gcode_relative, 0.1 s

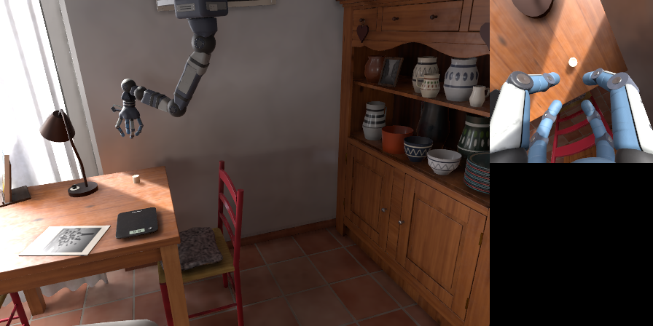R 433 157 284, 16 6 -98, -42 -90 -12, 52, tips 0 -34 146, 34 0 147, 0 34 146, -34 0 147. Base. Camera -1111 1261 788, 55 -75 -37, -82 -57 -6

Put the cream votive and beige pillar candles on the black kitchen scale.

G91 G1 X-0.1 Y0.1 Z-10.0 A0.0 B0.0 C0.0 S51.9
